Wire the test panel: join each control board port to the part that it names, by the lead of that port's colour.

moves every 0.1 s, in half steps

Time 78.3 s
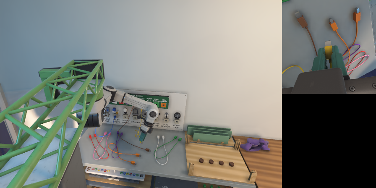C524 R501703499468594493459480411015e444621520

R526504522536444485500
R525506521536444482500
R523508522533444479500
R520508522532446475500
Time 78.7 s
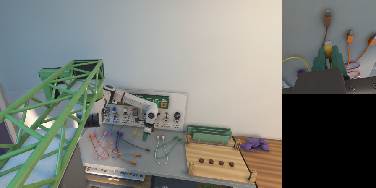C524 R506705504481598507497507400015e443620520

R518508525529446472500e479504499
R516508526527446468500
R516510526526446467500
R515510528524446463500
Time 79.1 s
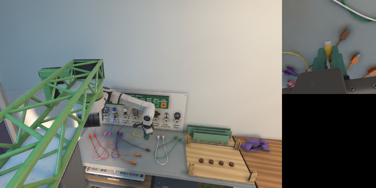C524 R510707510498597523539522410015e437622520

R515512531521448460500
R511510532521446460500e463538490
R509510531520446461500e471542487
R509512531522446463500e480552484
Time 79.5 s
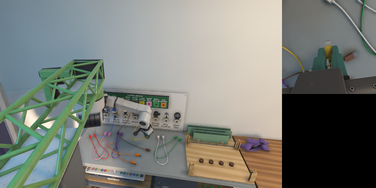C524 R512709516512592538572518433015e429630518

R508514535523446464500e488558481
R510522548526452464500e491560478
R512526561529460467500e494556478
R513534570526478472500e494544480
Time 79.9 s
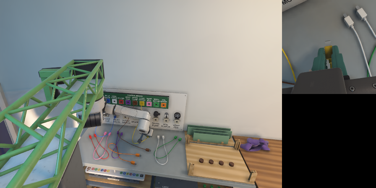C524 R515715527519577561594504466015e427643513

R513538576521494481500e493526487
R512540572512502490500
R510540562
R510538545
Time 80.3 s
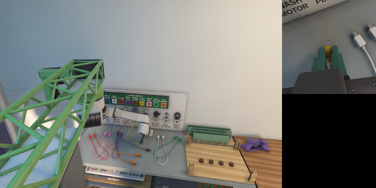C524 R517723542523571567594500467015e427647511

R508534529
R503524517
R502514507e508502500
R501506501
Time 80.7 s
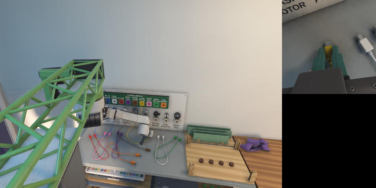C524 R518728545524571567594500467015e429649510

hold
hold
hold
R500500500500500500515
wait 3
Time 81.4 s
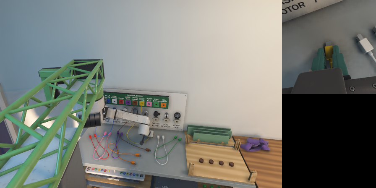C524 R518728545524571567594500466021e429649510

hold
hold
hold
hold
R500482492
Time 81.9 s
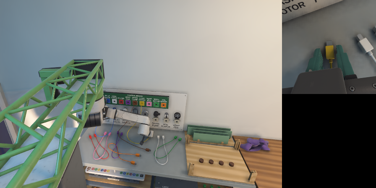C524 R518728545524571567594500466030e429649510

R502464477
R510446446e500484508
R515438415e509486508
R505440389493504502500e506490505
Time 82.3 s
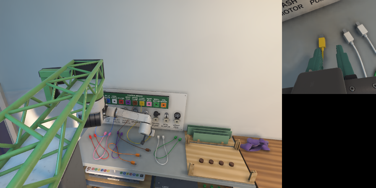C524 R520716531524571566594500466030e429647512

R484450380487506505500e493494502
R445462393482502508500e467490500
R408470413478498512500e438484496
R380480447476492513500e409474491
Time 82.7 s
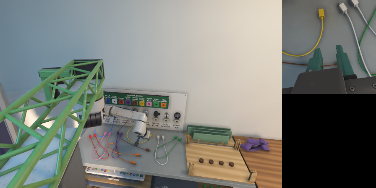C524 R507708510520581555594501465030e422644512

R365486474476488513500e388464482
R358492498476484511500e373456471
R357496511478482509500e369450458
R361502522478482506500e370446446
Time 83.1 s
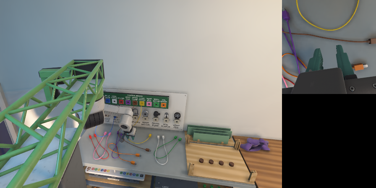C524 R477707510509590543597502475030e397636506

R366510531480484503500e377444436
R385522543486488500500e401456436
R410532552490492499500e432468450
R445532547493496499500
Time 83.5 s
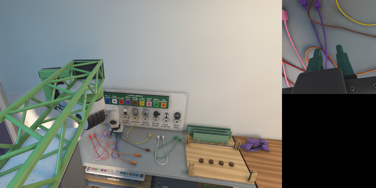C524 R457711518506593535598501482030e376626493

R474524536
R493512519
hold
hold
hold
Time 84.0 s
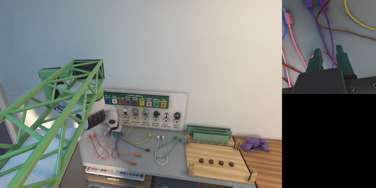C524 R453714523506594534599500483030e375626492

R506502505500498500495
R510506512503498500500
R519510524513496498500
R525514535524494498500
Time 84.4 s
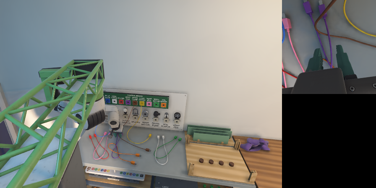C524 R456716527506592539599500485030e377629493

R524518542534492496500
R517518546537492496500
R511516546534492496500e514546491
R510514542525494496500e514532497
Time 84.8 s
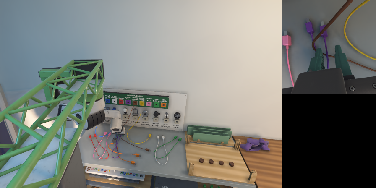C524 R460720537505580560600500491025e380639492

R507510531516496498500
R503506520
R502502510503500500500
hold
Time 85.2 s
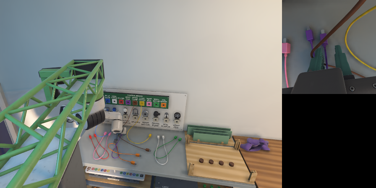C524 R461721540505577564600500492025e382642492

hold
hold
R499502507
R496504516497500500500
R495508526492500500500
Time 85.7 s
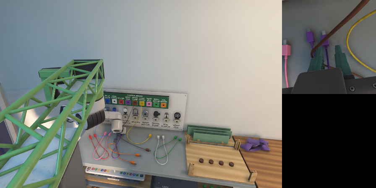C524 R460722542505577563600500492025e382642492

R492512531492500500500
R492516534489500500500
R494518530487500502500e515484519
R495516520492500500500e513488515
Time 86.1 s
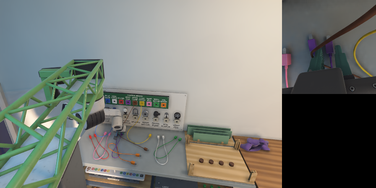C524 R459725549504582557600500492025e384639496

R497514509494500500500e507498507
Re503502503
hold
hold
R500500500500500500475
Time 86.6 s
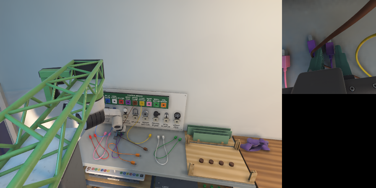C524 R459727550504583555600500492025e385639496

hold
hold
hold
hold
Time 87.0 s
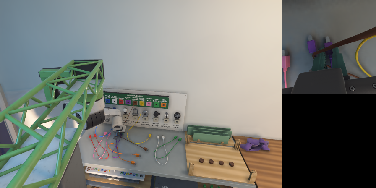C524 R459727550504583555600500492015e385639497

hold
hold
hold
R499500499500500500510
R499500499500500500507
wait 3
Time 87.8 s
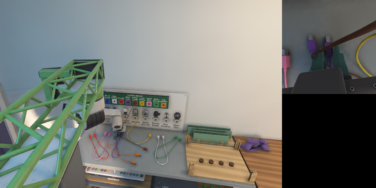C524 R458727550504583555600500492021e385639496

hold
hold
hold
R500498503508502500500
R500496503517504497500
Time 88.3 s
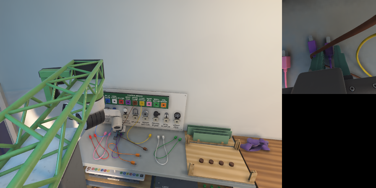C524 R458727550505581558600500491021e385639496

R500498503525508496500
R499500504530508498500
R500502503524506498500
R501502501516504498500
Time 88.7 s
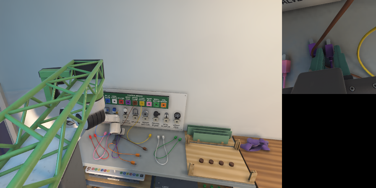C524 R458727551510570571599500486021e382645490

Re498504496
hold
hold
R499500499500500500478
hold
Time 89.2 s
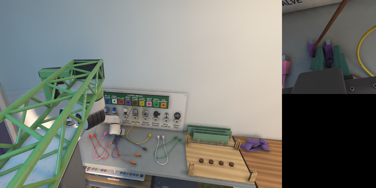C524 R458727551510568572599500486021e381646489

hold
hold
hold
hold
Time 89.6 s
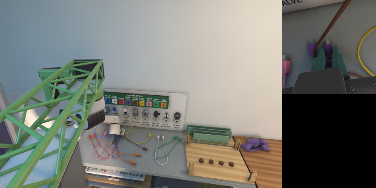C524 R458727551510568572599500486015e381646489

hold
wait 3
R500494494
R500486486
R498476473
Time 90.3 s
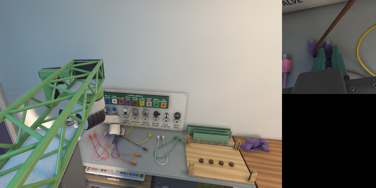C524 R458726549510568572599500486014e380646489

R495470462
R492474451e478490482
R490482444e478494479
R490486441
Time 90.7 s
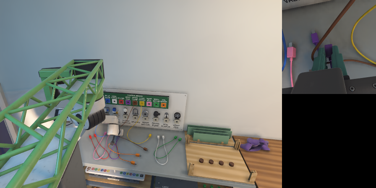C524 R457721541510568572599500486014e376644485

R487486441
R484486441
R483488442e475496471
R483488445e479494475
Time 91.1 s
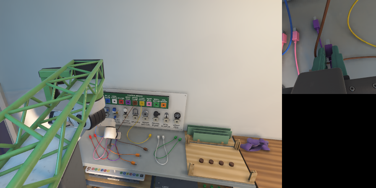C524 R454718527511568573599500486014e370644478

R485490452
R488492466
R492496479
R497498489
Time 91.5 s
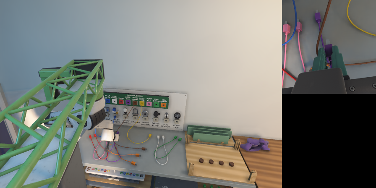C524 R451716520511568572599500486014e367643474

R498500496
hold
hold
hold
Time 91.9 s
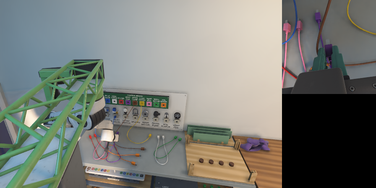C524 R451716519510568572599500486014e367643474

R499482499
R493460499499500501500
R472436498496496504500e480444506
R443426496492490512500e473422505
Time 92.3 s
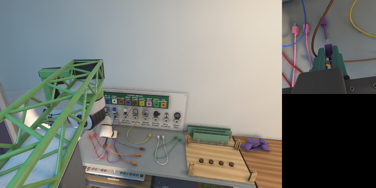C524 R447707519507570571599502488014e365637474

R415444497484480523500e480424509
R395474500477472533500e493438516
R391498513476460535500e506468522
R393508526482452530500e509492520
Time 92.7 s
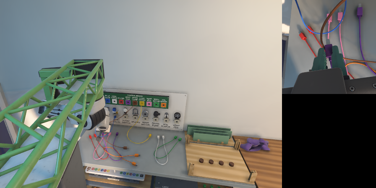C524 R425702520476578558597523509014e362624477

R397512545500454517500e497506494
R401510561520464502500e478506462
R421506563533482482500e460500426
R445502561539498465500
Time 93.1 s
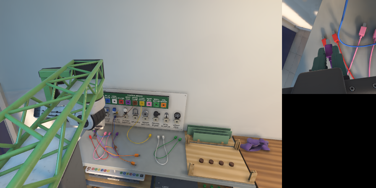C524 R407704532466571562593516532014e358625470

R465500552534508455500
R477500545528512453500e463498399
R486498539523514450500e474494414
R490498534518516449500e482494431
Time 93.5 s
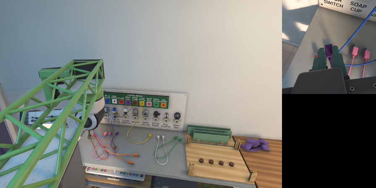C524 R402704542495565576594478525014e351625450

R494498533517516447500e489494451
R499500530513516446500e494494472
R502500530510516446500
R504498528508516445500
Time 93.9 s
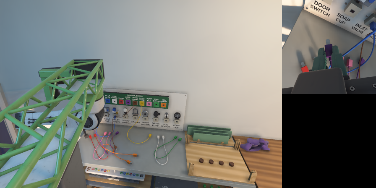C524 R401704548526554580580442513014e349624443

R508500527505518442500
R508500527503518442500
R511500527500520445500
R515500525498522446500
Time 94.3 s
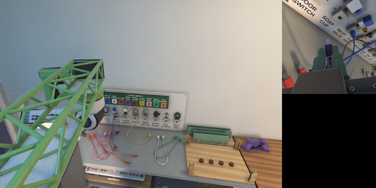C524 R402704553552538576555417504014e351624451

R519500526498526446500
R523500530498526446500
R537500540497522445500
R548500551498518446500
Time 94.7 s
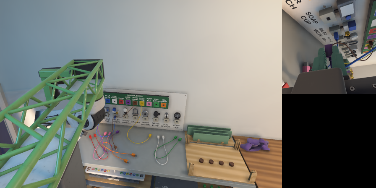C524 R409705562577511563514401500014e359635466

R551500568498510462500
R546500579499504480500
R530498567
R515502545500498497500
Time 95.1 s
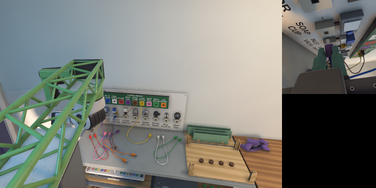C524 R417705575580500560500400500014e373646481

R502500521
hold
hold
hold
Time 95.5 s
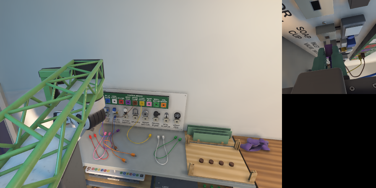C524 R417705578580500560500400500014e375647482

hold
hold
hold
hold
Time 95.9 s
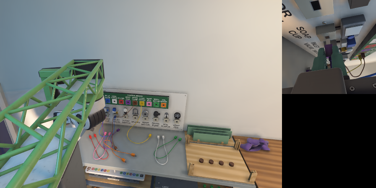C524 R417705578580500560500400500014e375647482

hold
hold
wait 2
R501500501
R502500504
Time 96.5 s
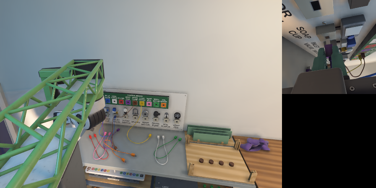C524 R417705578580500560500400500014e376647482

R503500506499500501500
R502498507
R502498510
R502498513
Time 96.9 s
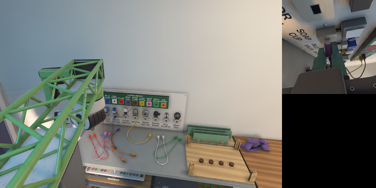C524 R417705579580501560500400500014e377646484

R503500511
R502500513
R503498514
R503498517
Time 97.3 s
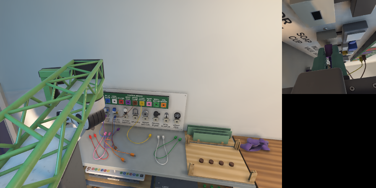C524 R418705581580500560500400500014e379647486

R503498517
R505500521
R505498524
R506498525
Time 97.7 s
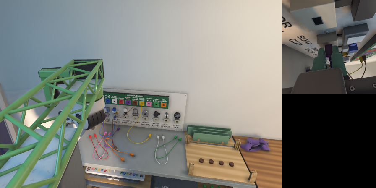C524 R418705583581500559500400500014e381647488

R506498525500496500500
R508498529
R508498529
R500500500500500500500
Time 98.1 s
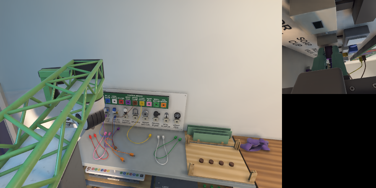C524 R418705583582500558500400500015e384648490

hold
hold
hold
hold
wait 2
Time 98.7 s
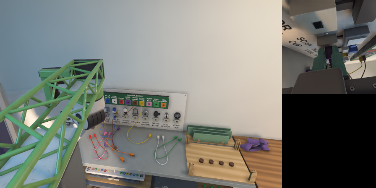C524 R418705583582500558500400500014e383648489

R501500499
hold
hold
R500500497500500500515
hold
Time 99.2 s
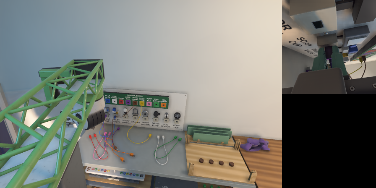C524 R418705583581500558500400500014e383648489

hold
hold
hold
hold
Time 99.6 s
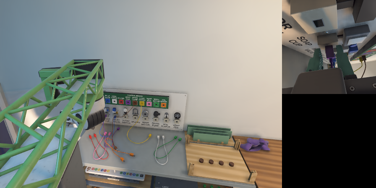C524 R418705583581500558500400500029e382648489

hold
hold
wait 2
R491496486500498500540
R477492470500496500540
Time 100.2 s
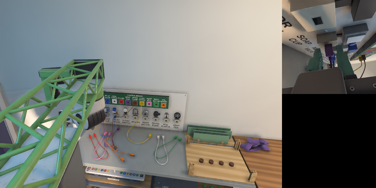C524 R417705581581500559500400500029e381648488

R448480451500496500540
R425468437501498501540
R411450440506500508540
R416442449512498514540
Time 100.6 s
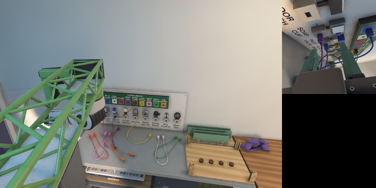C524 R401697570580501560504400497050e367641475

R444450463524480509534
R471468475534458502500
R491480483535444495500e484568383
R495482485532440492500
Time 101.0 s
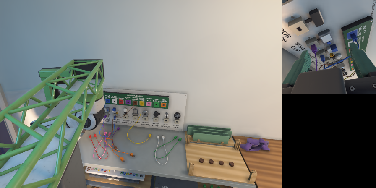C524 R395690564557486581509403477079e358644454

R498486484528440482500
R500488483525442477500
R502490480521444490500
R505490477513450512500
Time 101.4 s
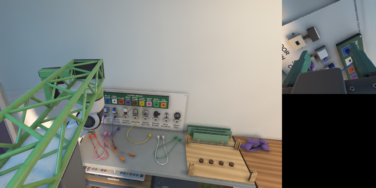C524 R395688561518468593513407466079e371670433

R506488479497464535500
R507492484483482553500
R505494489475500562500
R505498491471512566500
